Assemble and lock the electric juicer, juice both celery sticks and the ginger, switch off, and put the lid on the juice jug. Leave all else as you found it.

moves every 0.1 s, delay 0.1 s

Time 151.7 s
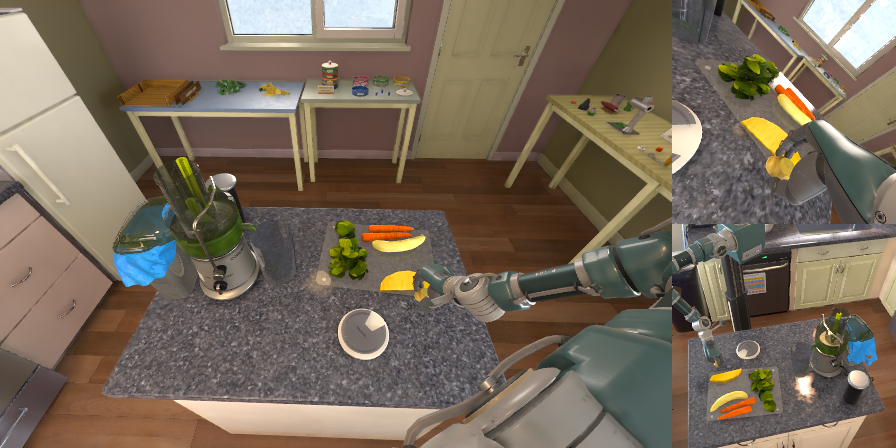C545 R558663348498599510474489596030t515522624i524565626m506569625r490542557l478541552e606553293 E472545

R466465522499500500500
R460470525
R457472525
R458472524
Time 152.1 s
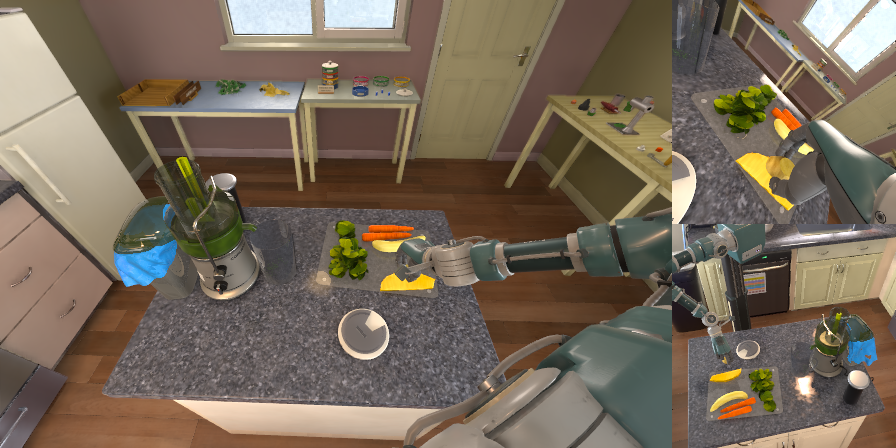C545 R543649358497599510474490596030t515522624i524565626m506569625r490542557l478542552e606551293 E472545

R458471521500500499500
R457470519e486551510
R456469518499500500500e479547516
R456468517
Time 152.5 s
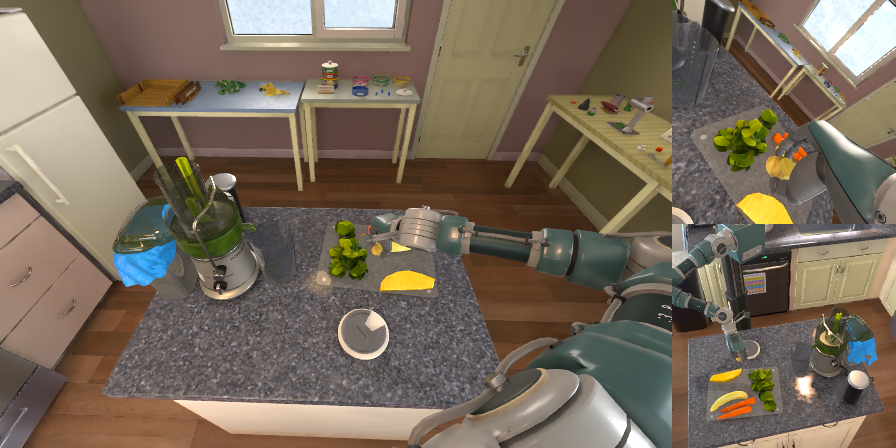C545 R525636367498600509475491596030t515522624i524565626m506569625r490542557l478542552e603571295 E472545

R456467515
R457467514
R456466512
R456466511
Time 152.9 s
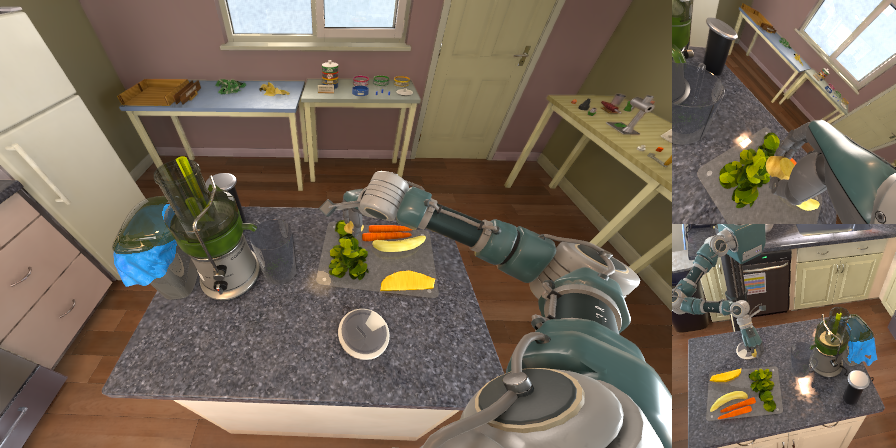C545 R507623374497600508475492596030t515522624i524565626m506569625r490542557l478542552e589587305 E472545

R456466509500501499500
R456466508
R456466506
R456466504
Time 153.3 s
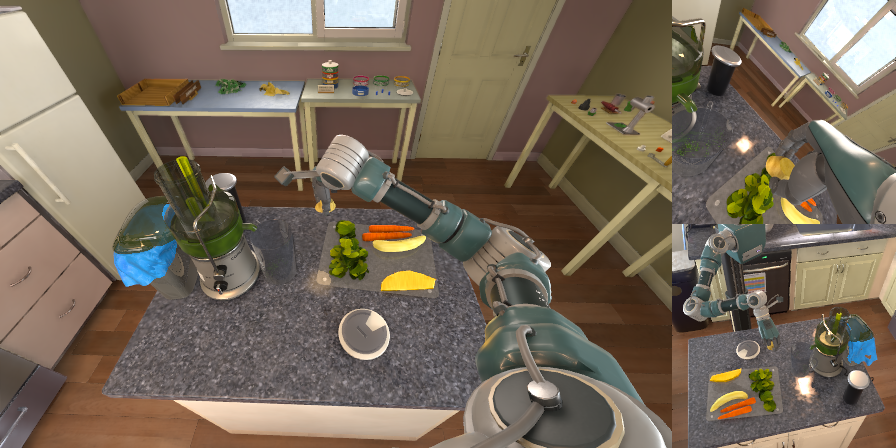C545 R489609378498600507476492597030t515522624i524565626m506569625r490542557l478542552e569592317 E472545

R455466503
R455466501
R455466500
R455466498500501500500e453477514
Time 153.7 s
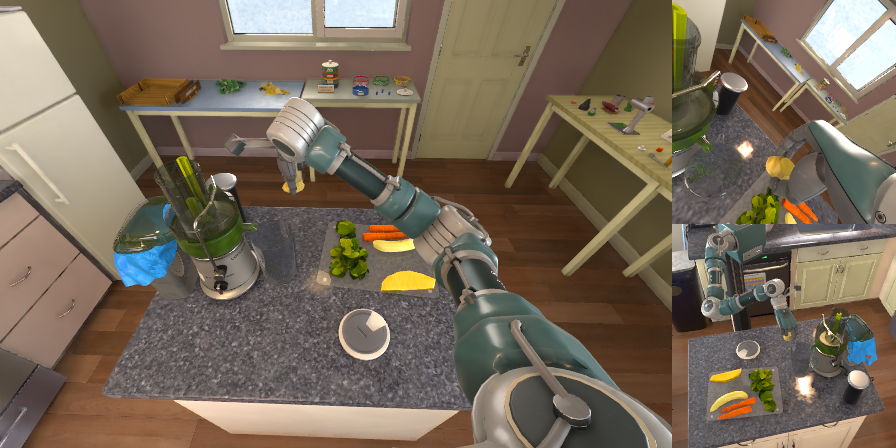C545 R470595380498600507476493597030t515522624i524565626m506569625r490542557l478542552e548588326 E472545

R455466497
R455466496
R455467494500500500500
R454467492
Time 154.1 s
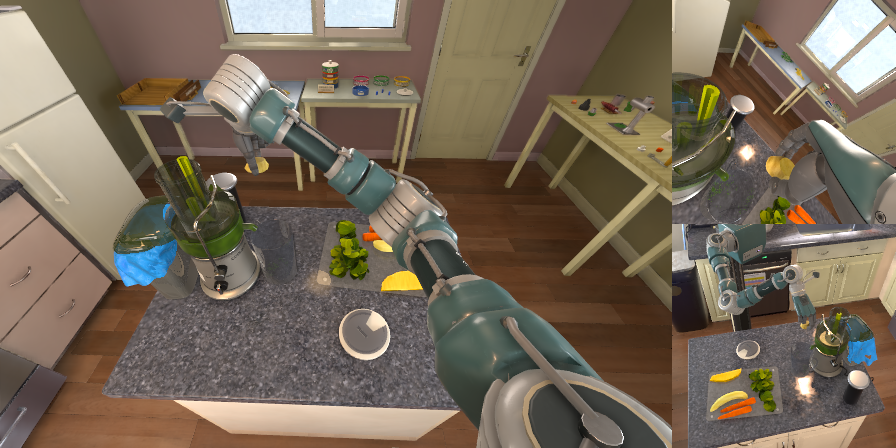C545 R451581379498600506476493597030t515522624i524565626m506569625r490542557l478542552e528578331 E472545

R454469491
R453472489e457465495
R451479487500501500500e460463492
R450485486
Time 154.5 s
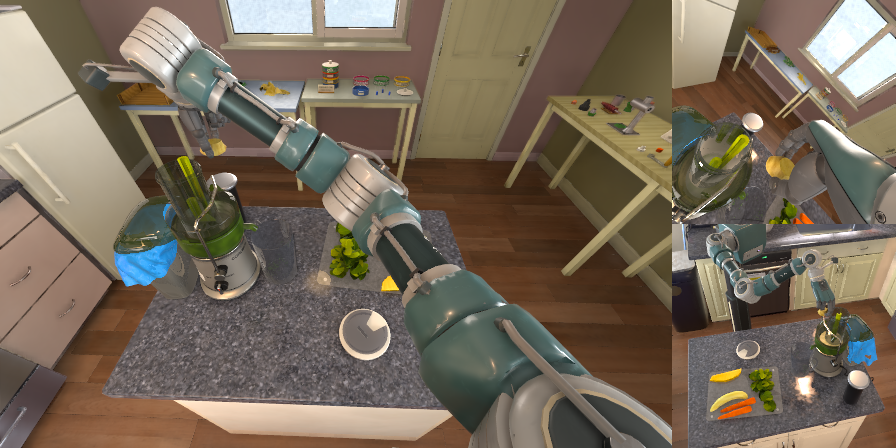C545 R431569376499600506476494597030t515522624i524565626m506569625r490542557l478542552e509566330 E472545

R452491486t501510498i499494498m500496499r500501499
R458495486t501511498i499493498
R475505490t501512498
R492512496t501510498
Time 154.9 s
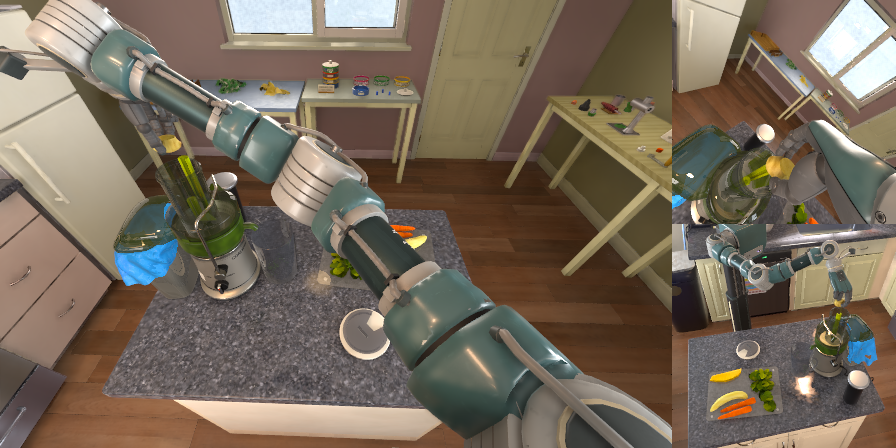C545 R413566371499600505477495597030t515522624i524564626m506569625r490543556l478542551e493555323 E472545

R502511500t501508499i500495499m500497500
hold
hold
R499499497m500497499
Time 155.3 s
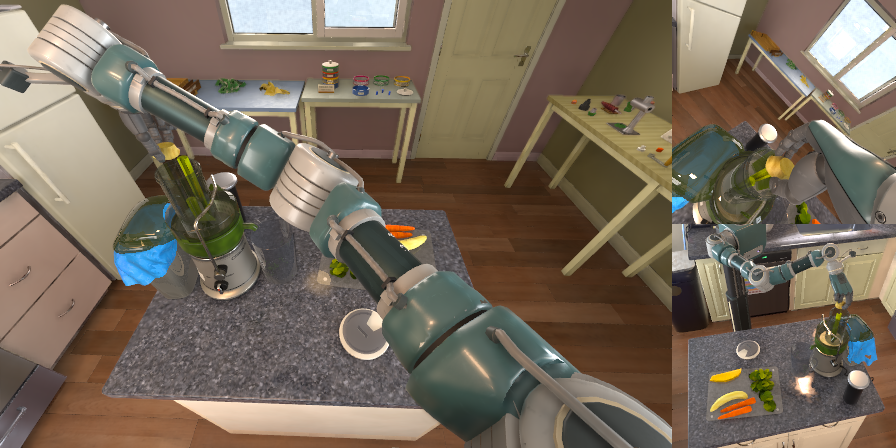C545 R412569371499600506477494597030t515522625i524565626m506569625r490543556l478542551e491557322 E472545

hold
hold
hold
hold
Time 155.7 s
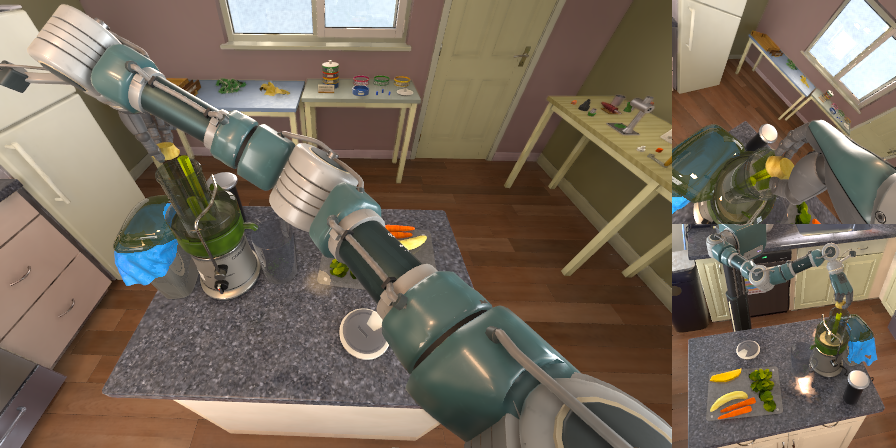C545 R412569371499600506477494597030t515521625i524564626m506569625r490543556l478542551e492557322 E472545

R501499497
hold
R500500497
hold
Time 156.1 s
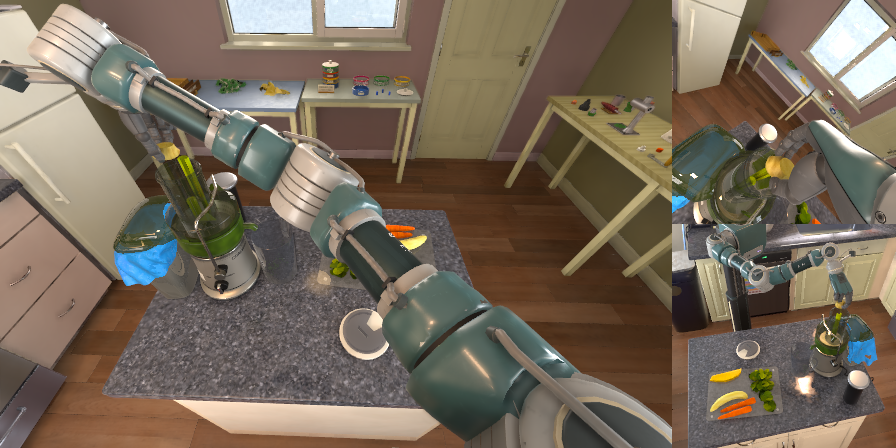C545 R412569371499600506477494597030t515521625i524564626m506569625r490543556l478542551e492557323 E472545

hold
hold
R499500498500505500500
R499501498500510500500
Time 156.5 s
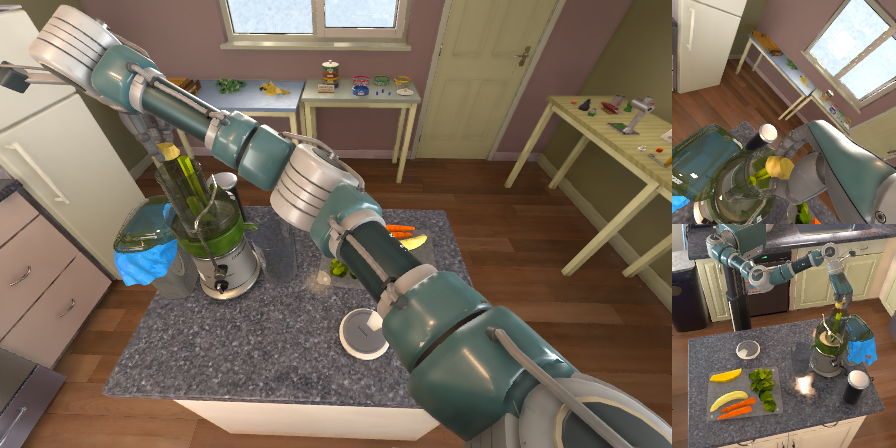C545 R412569371499600505480495598030t515521625i524564626m506569625r490543556l478542551e491557322 E472545

R497502497500514500500e488487493
R497503497500517500500e488480493
R498502497500519500500e486477490
R498503497500519500500e483481486
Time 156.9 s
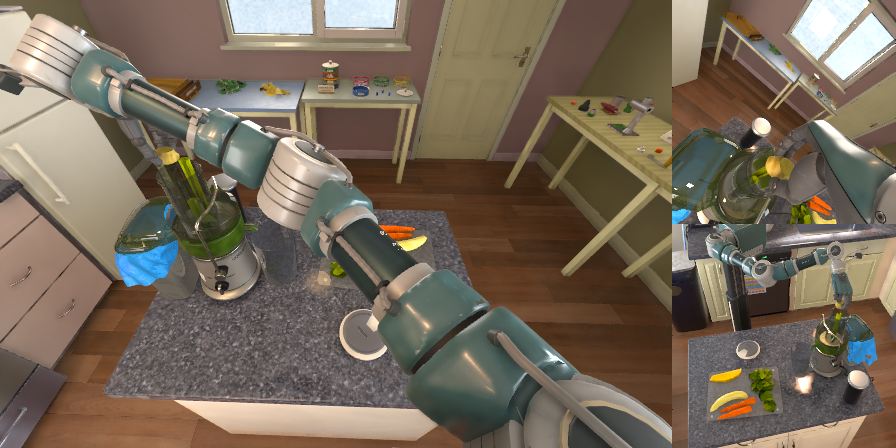C545 R411572370500600505503495600030t515521625i524564626m506569625r490543556l478542551e487551319 E472545

R499505498501516500500e484484488
R499508498501511500500e489491491
R500512498e494499496
R500513498500502500500e498504498
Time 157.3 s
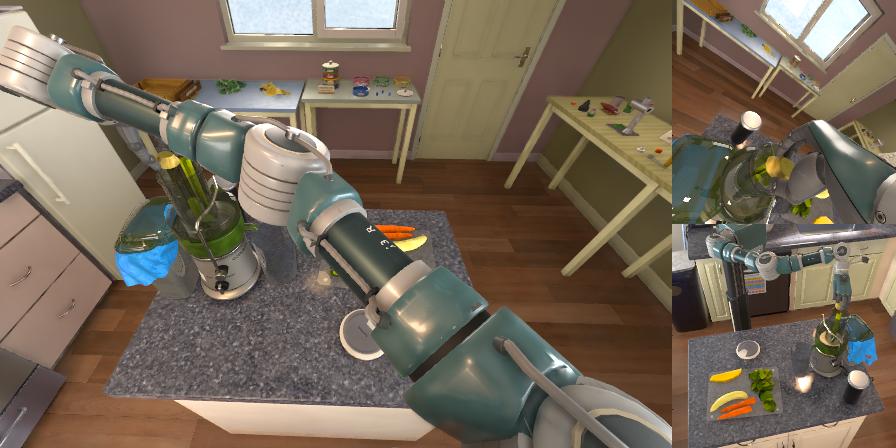C545 R411574370501600505520495598030t515521625i524564626m506569625r490543556l478542551e483547316 E472545

R501507499e499502499
R501502498
hold
hold
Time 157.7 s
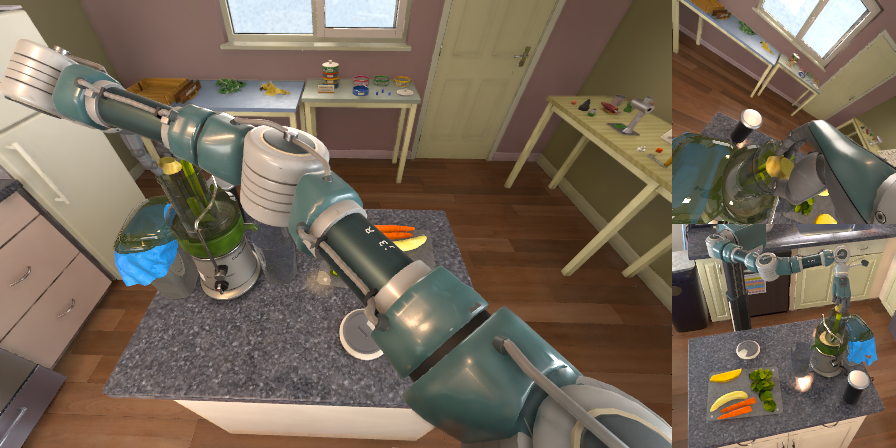C545 R411577370501600505521495598030t515521625i524564626m506569625r490543556l478542551e483548316 E472545

hold
Rt501506499i499496499m500498499
Rt500502500i500499500m500499500
Rt500499500i500501500m500501500
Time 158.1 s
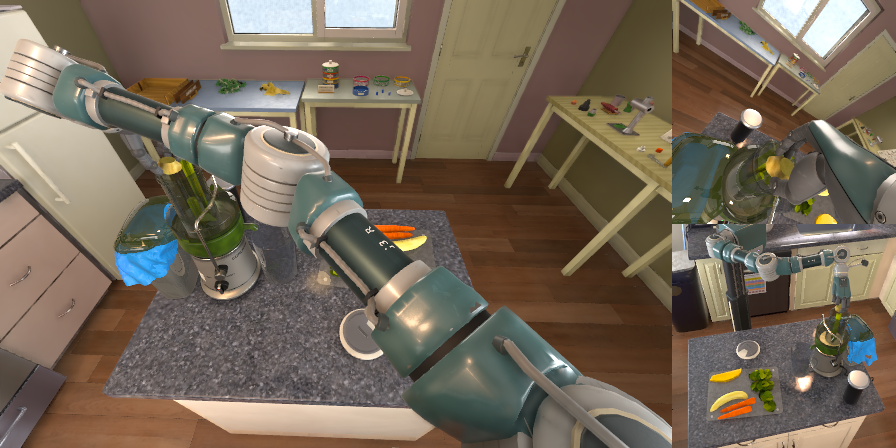C545 R411577370501600505521495598031t515521625i524565626m506569625r490543556l478542551e483548316 E472545

Rt500499500i500501500
Rt500498500i500502500m500502500
Rt500496500i500506500m500504500r500499502l500499501
Rt500493500i500512500m500508500l500498504
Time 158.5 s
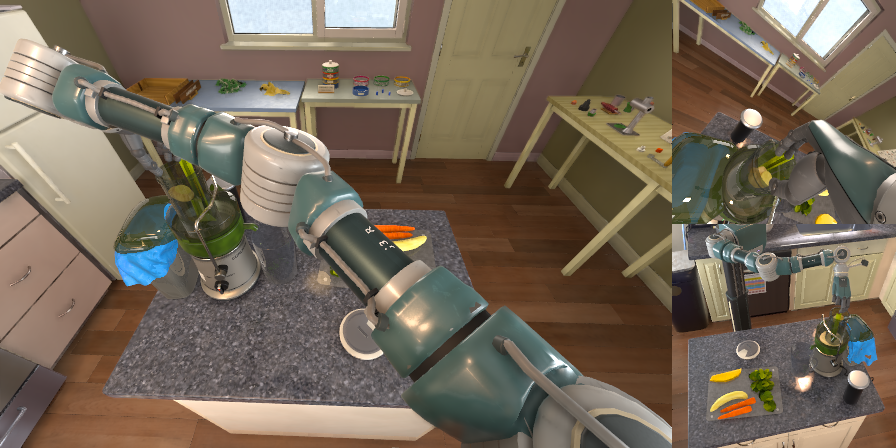C545 R411577370501600505521495598034t515519625i524567626m506571625r490543556l478542551e483548316 E472545

Rt500496500r500498506l500499504
Rt500499500r500499504l500500503
Rm500501500l500500503
Rr500500502
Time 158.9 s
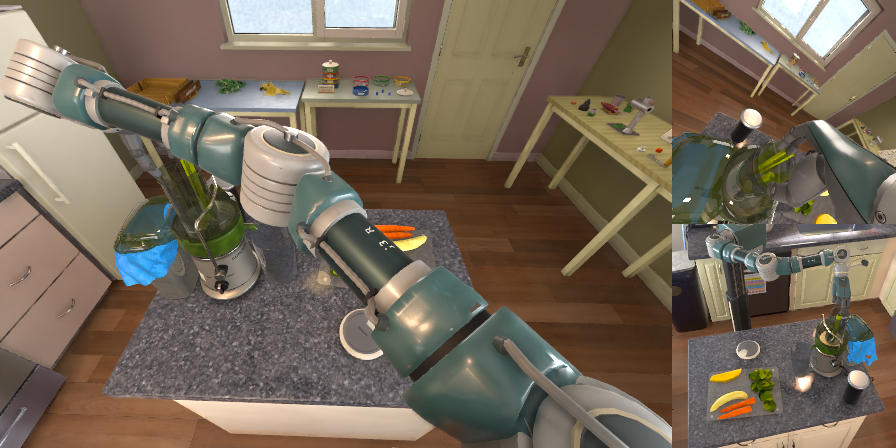C545 R411577370501600505521495598048t515515625i524578626m506578625r490541562l478540556e483548316 E472545

Rr500500502
Rr500500502l501500501
Rr500500502l501500501
Rr500500502
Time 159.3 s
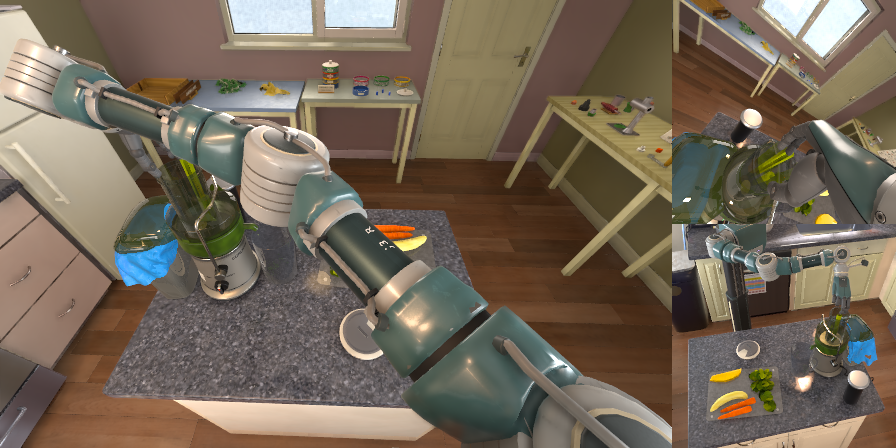C545 R411577370501600505521495598048t515515625i524578626m506578625r490541564l478540558e483548316 E472545

R500499498l500499501
R500494498
R500488498e497488496
R501479498l501500501e496479494
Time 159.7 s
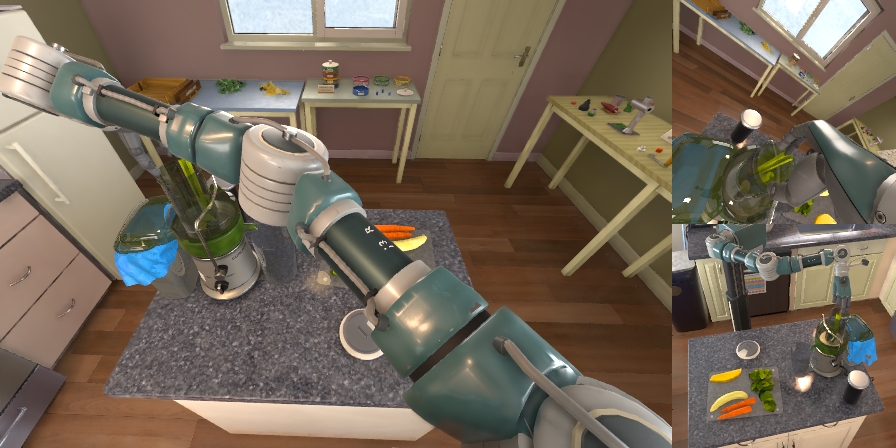C545 R411575370501600505521495598048t515515625i524578626m506578625r490540566l478539559e483546316 E472545

R501472498e495475491
R501475498e494479491
R501483498e495487493
R501492498e496494495
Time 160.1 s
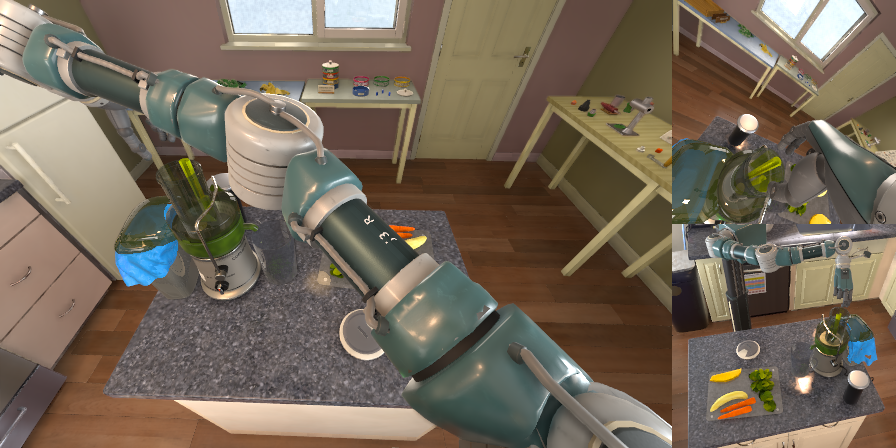C545 R411566370501600505521495598048t515515625i524578626m506578625r490541566l479539560e482538314 E472545

hold
hold
hold
hold
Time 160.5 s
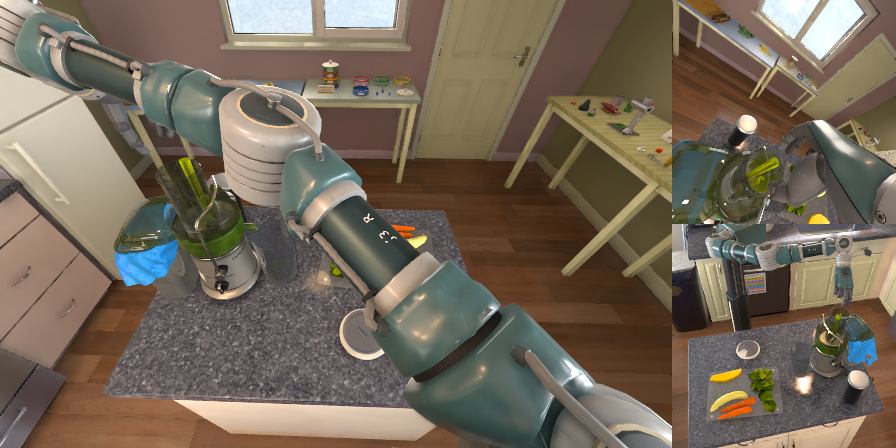C545 R411564370501600505521495598048t515515625i524578626m506578625r490541566l479539560e482536313 E472545

hold
hold
hold
hold
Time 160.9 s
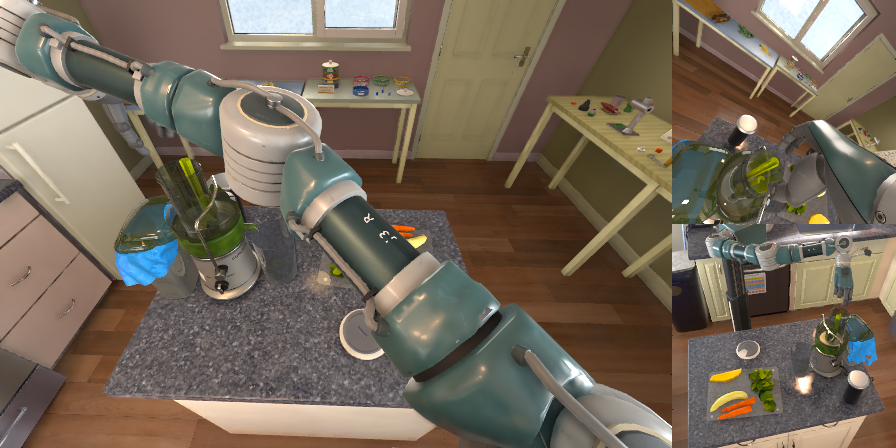C545 R411564370501600505521495598048t515515625i524578626m506578625r490541566l479539560e482536313 E472545

hold
hold
B500501499
B500505497
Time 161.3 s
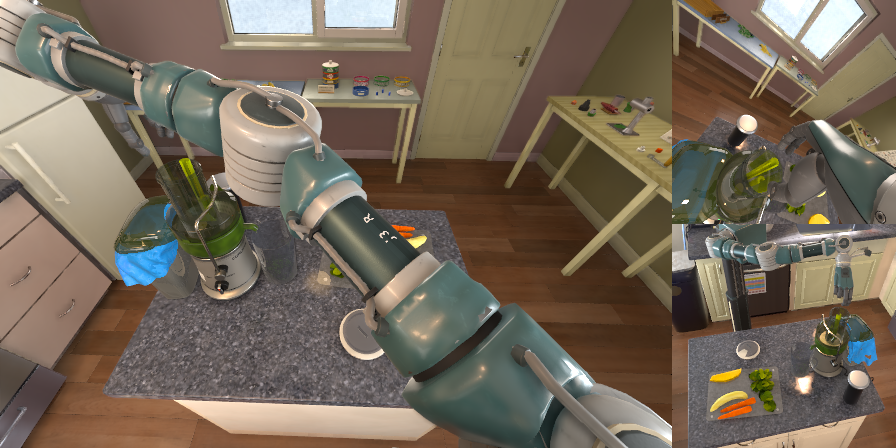C545 R411564370501600505521495598048t515515625i524578626m506578625r490541566l479539560e482536313 E472545

B500511493
B500517488
R498500496 B501522484
B501527481
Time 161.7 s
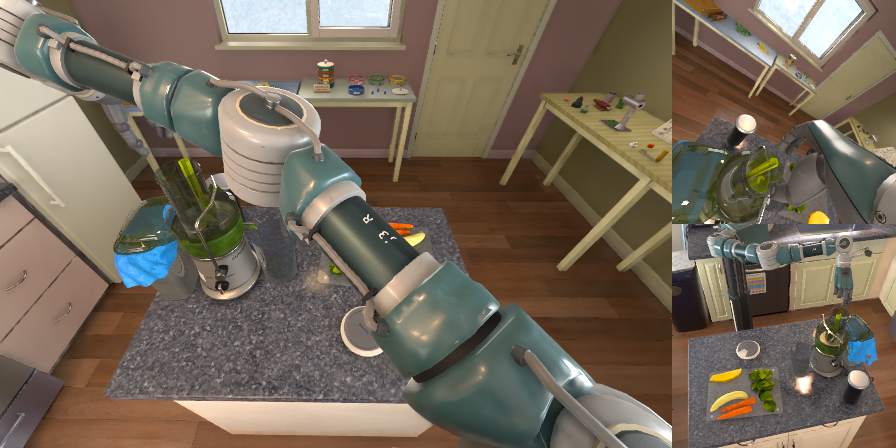C545 R411564370501600505521495598048t515515625i524578626m506578625r490541566l479539560e482536313 E472545

B501533477
B501537474
B501542470
B501546468
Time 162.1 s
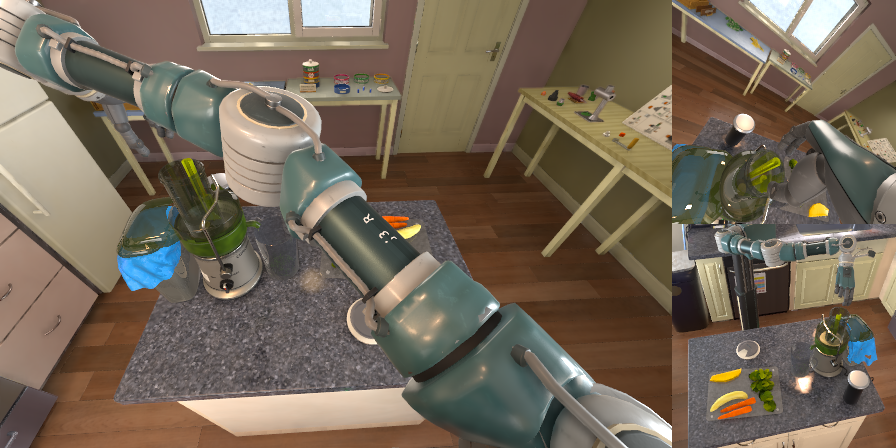C545 R411564370501600505521495598048t515515625i524578626m506578625r490541566l479539560e482536314 E472545

B502550465
B502553463
B503556460
B503558458
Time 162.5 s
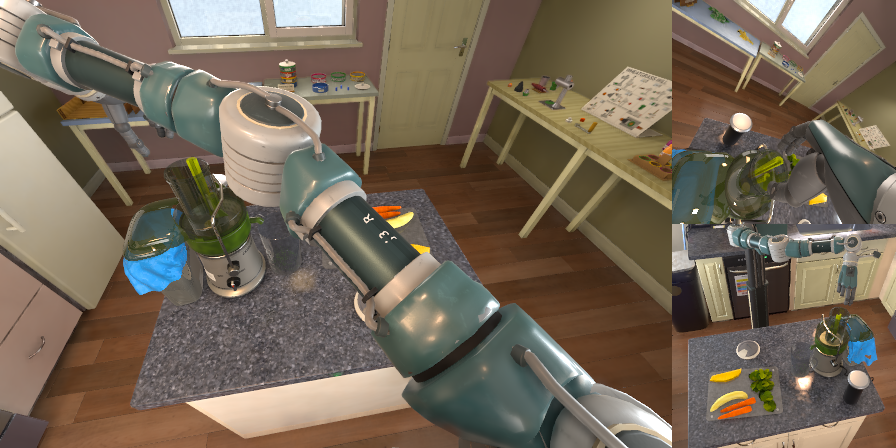C545 R411564370501600505521495598048t515515625i524578626m506578625r490541566l479539560e483536314 E472545

B503561457
B502563456
B503564454
B503564454
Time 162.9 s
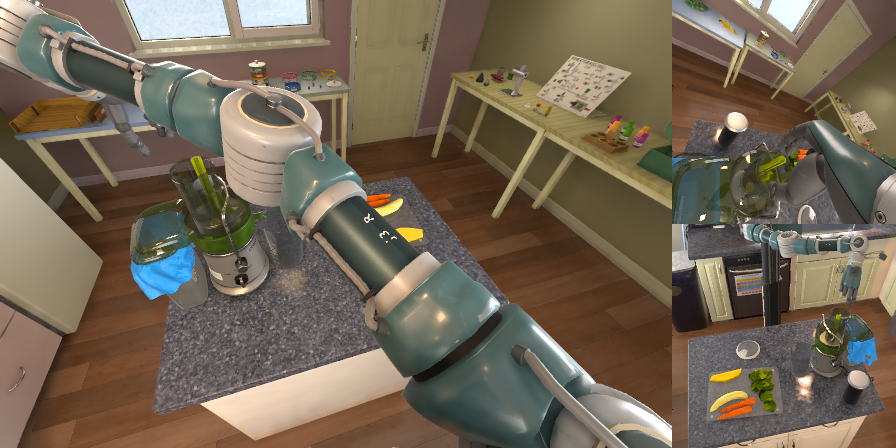C545 R411564370501600505521495598048t515515625i524578626m506578625r490541566l479539560e482536313 E472545

B503565454
B503565454
B503564454
B503563455
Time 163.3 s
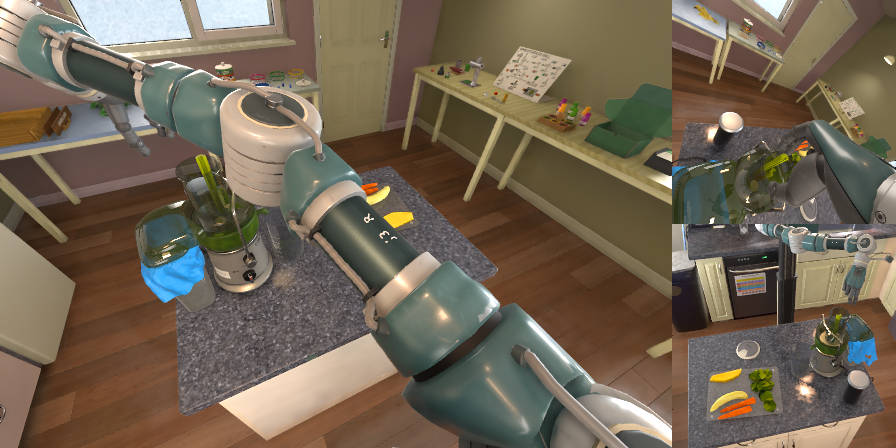C545 R411564370501600505521495598048t515515625i524578626m506578625r490541566l479539560e483536315 E472545

B503561457
B503559458
B503556460
B502554462
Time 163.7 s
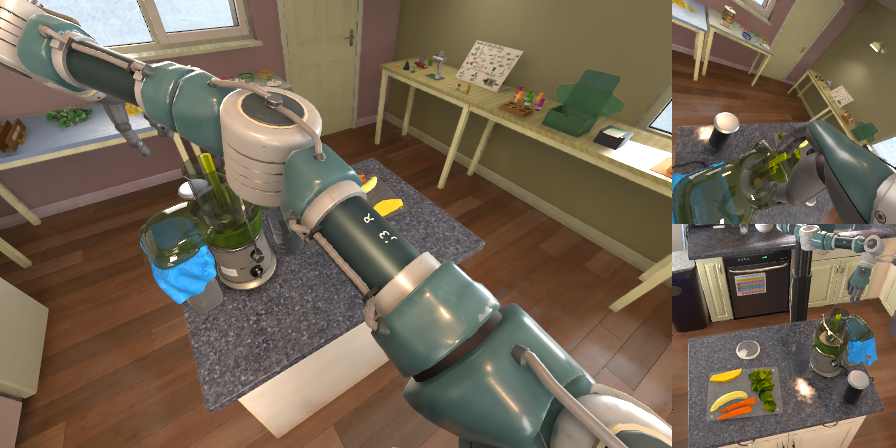C545 R411565370501600505521495598048t515515625i524578626m506578625r490541566l479539560e483536315 E472545

B502550465
B501546467
B501542470
B501538473
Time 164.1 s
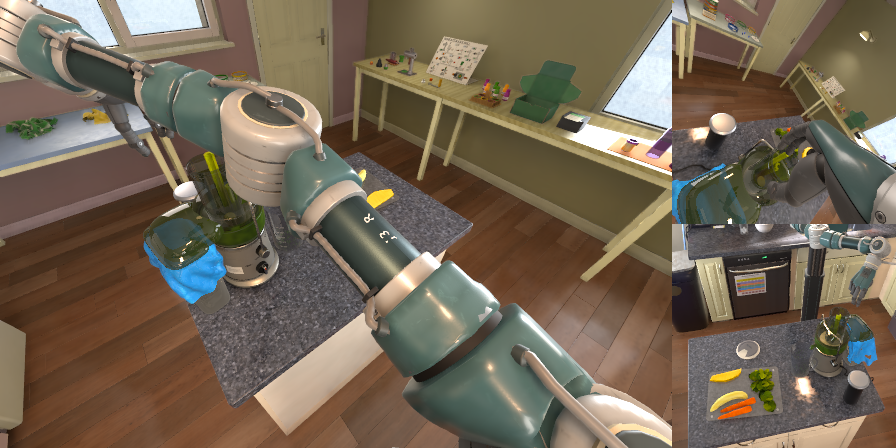C545 R411565370501600505521495598048t515515625i524578626m506578625r490541566l479539560e483536314 E472545

B501533477
B501527481
B500522484
B500517488
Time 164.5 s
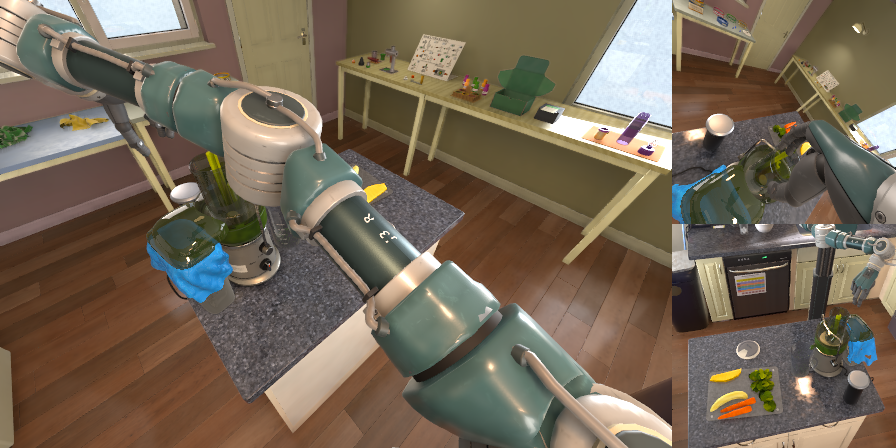C545 R411565370501600505521494598048t515515625i524578626m506578625r490541566l479539560e483536314 E472545

B500512492
B500506496
B501503497
B502505495
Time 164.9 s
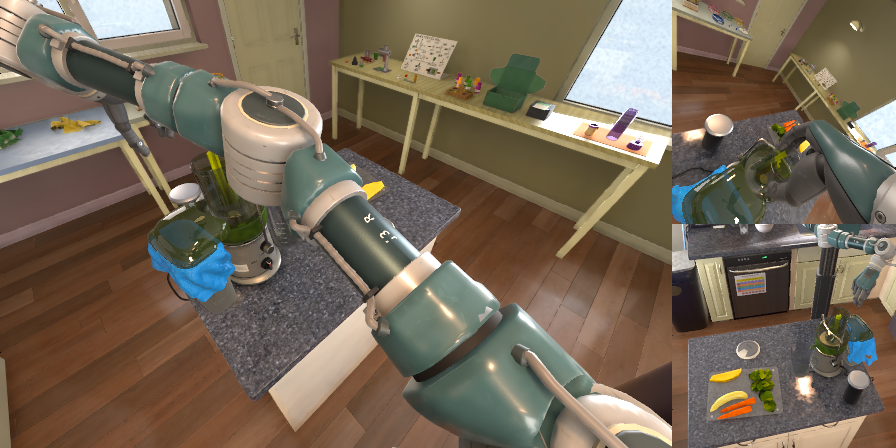C545 R411564370501600505521494598048t515515625i524578626m506578625r490541566l479539560e483536314 E472545

B503512491
B505520486
B507527481
B509532476
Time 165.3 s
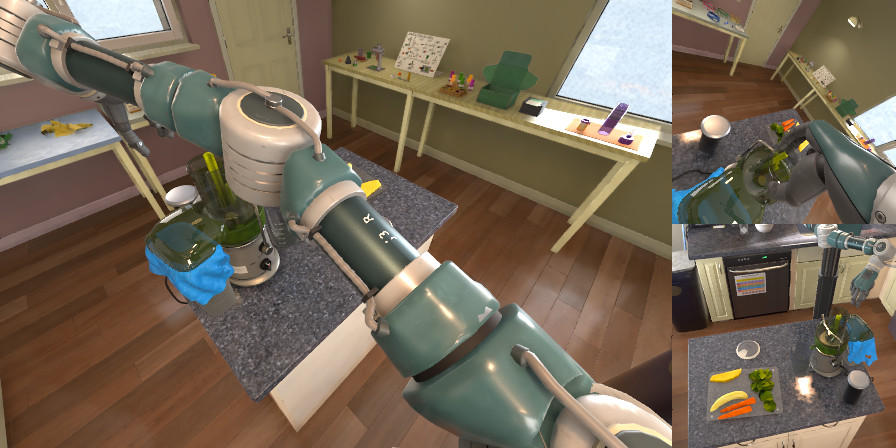C545 R411564370501600505521495598048t515515625i524578626m506578625r490541566l479539560e481536313 E472545

B510537472
B512541469
B514546465
B515550462
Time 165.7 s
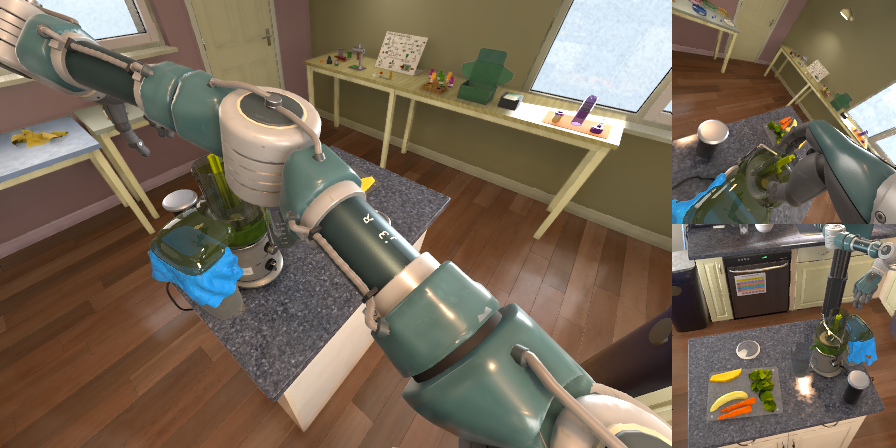C545 R411564370501600505521495598048t515515625i524578626m506578625r490541566l479539560e483536313 E472545

B516554459
B517557457
B519559455
B519561453
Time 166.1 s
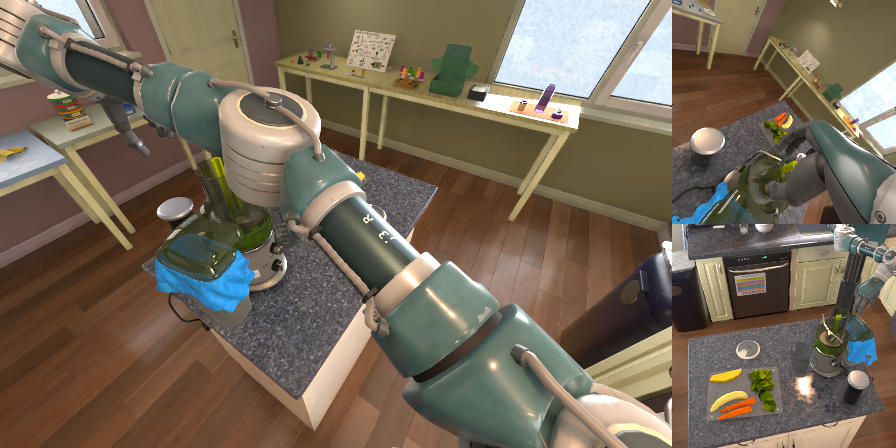C545 R411564370501600505521495598048t515515625i524578626m506578625r490541566l479539560e483536314 E472545

B519562452
B519563452
B520563452
B520563453
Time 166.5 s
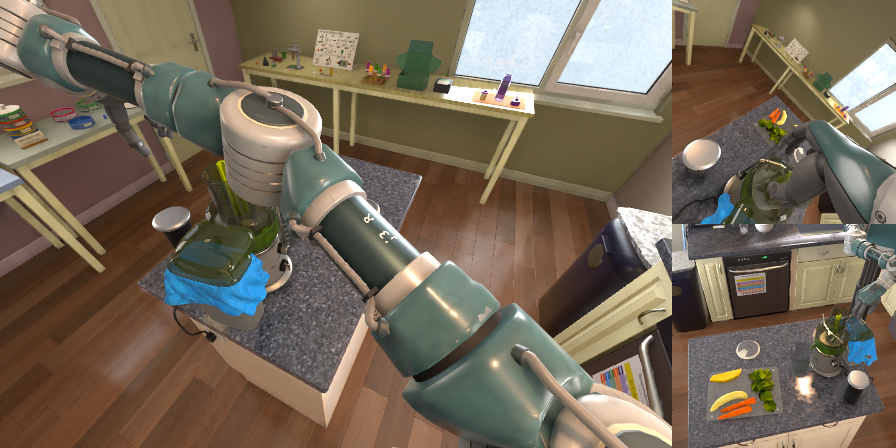C545 R411565370501600505521495598048t515515625i524578626m506578625r490541566l479539560e484536314 E472545

B519562453
B518559455
B517556456
B516553459
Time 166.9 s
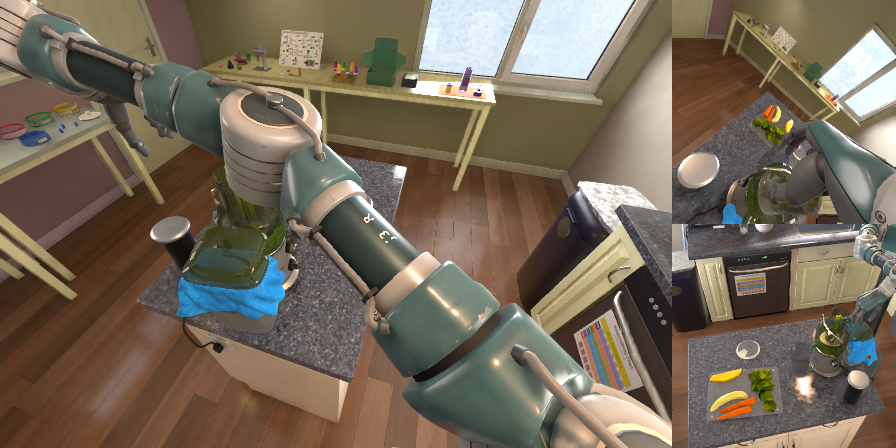C545 R411565370501600505521495598048t515515625i524578626m506578625r490541566l479539560e484536314 E472545

B515551462
B514546465
B512542469
B510536473
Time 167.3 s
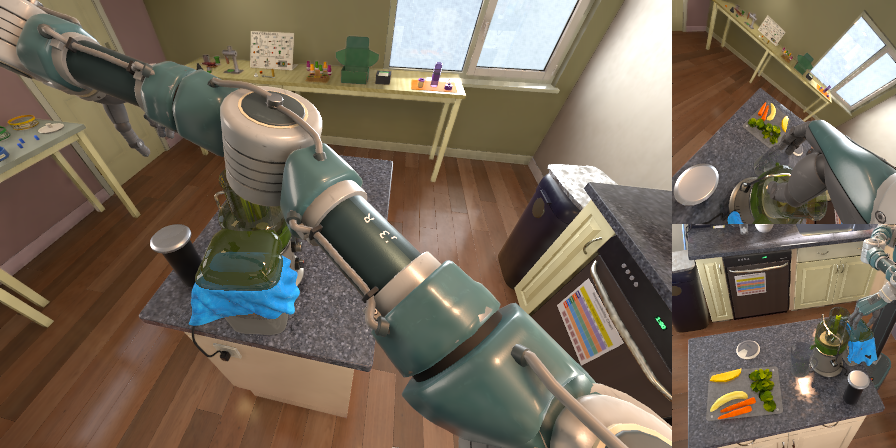C545 R411565370501600505521494598048t515515625i524578626m506578625r490541566l479539560e484536314 E472545

B508531477
B507525480
B506519485
B504513490
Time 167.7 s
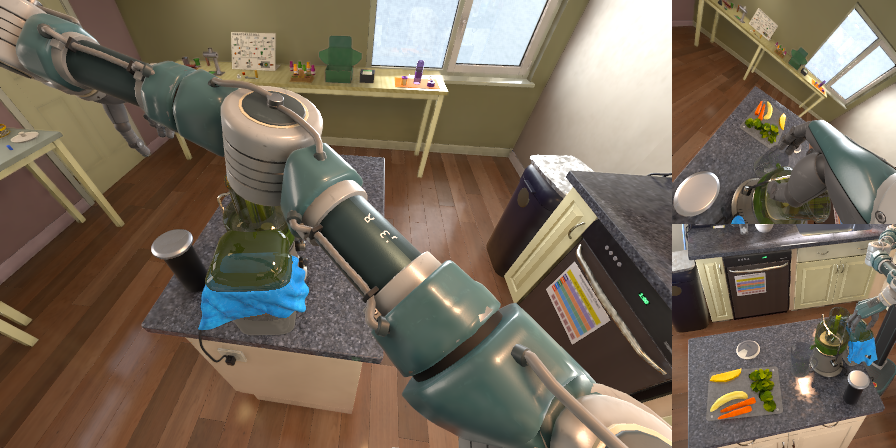C545 R411564370501600505521494598048t515515625i524578626m506578625r490541566l479539560e483536314 E472545

B502507495
hold
hold
hold
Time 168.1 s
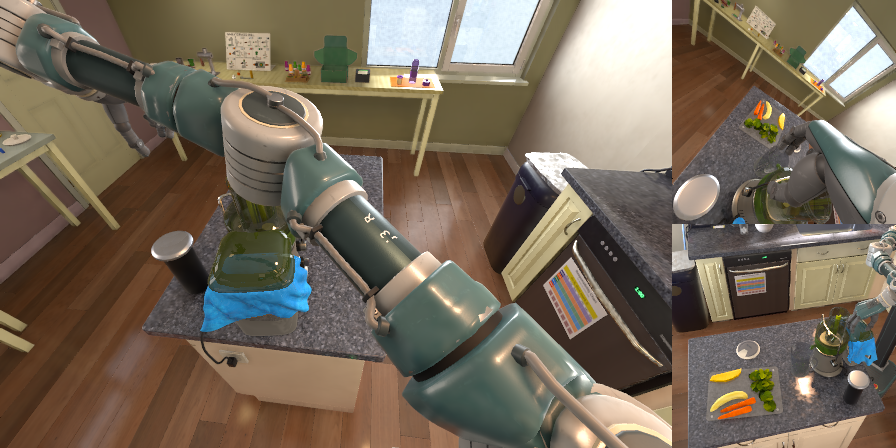C545 R411564370501600505521495598048t515515625i524578626m506578625r490541566l479539560e483536313 E472545

hold
hold
hold
hold
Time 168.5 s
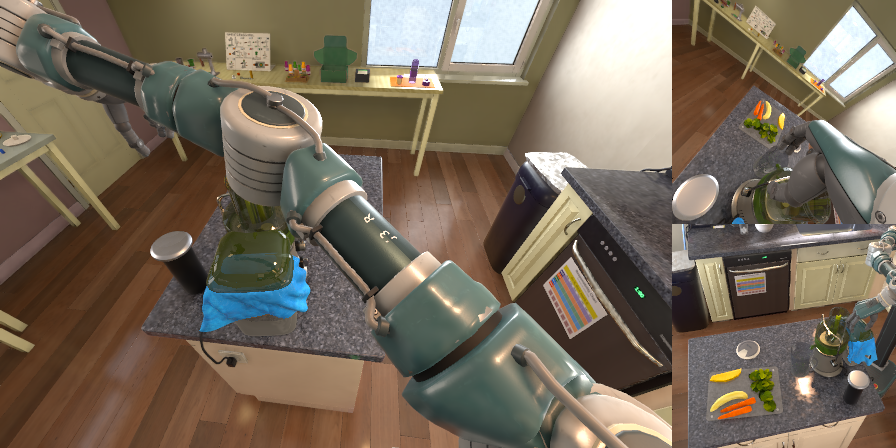C545 R411564370501600505521495598048t515515625i524578626m506578625r490541566l479539560e482536313 E472545

hold
hold
Rt500498500i499504499m500501500
Rt500485500i499518497m500511499r500501505l500499502
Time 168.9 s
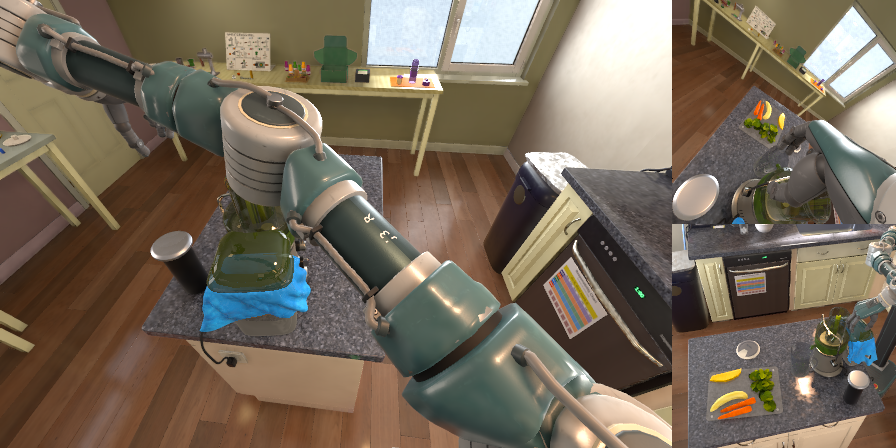C545 R411564370501600505521495598048t515515625i524578626m506578625r490541566l479539560e482536313 E472545

Rt500467495i498535491m499525496r498511532l500500517
Rt501457485i498541485m498541488r497548548l496523541
Rt499466483i497529487m498537486r496579532l492566535
Rt499481486i499517489r498574505l490583503
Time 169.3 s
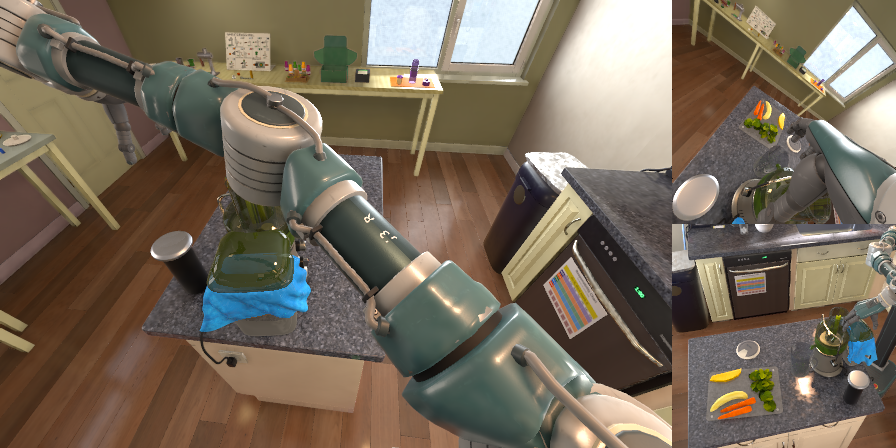C545 R411564370501600505521495598096t515471613i522622612m505619615r486587616l475565604e482536313 E472545

Rt500493493m499512493r501542490
Rr502517492l499523482
Rt501499499l500506493
hold
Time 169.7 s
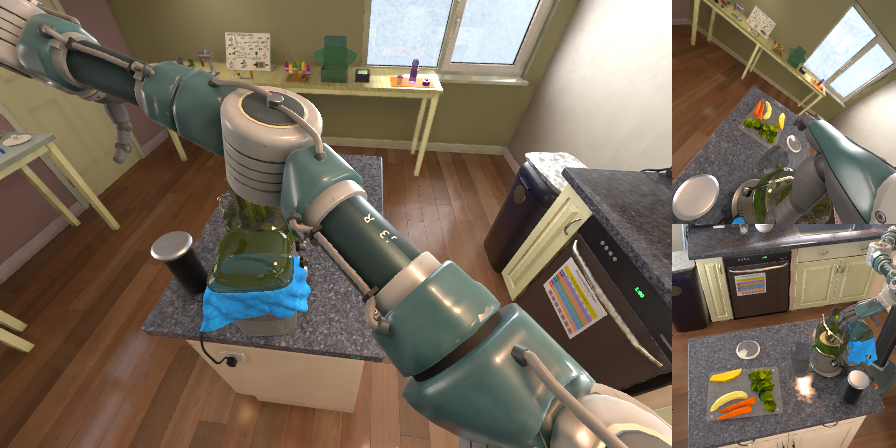C545 R411564370501600505521495598096t515464606i521629607m504630609r488630605l469624585e482536313 E472545

Rl500501499
Rl500501499
hold
hold
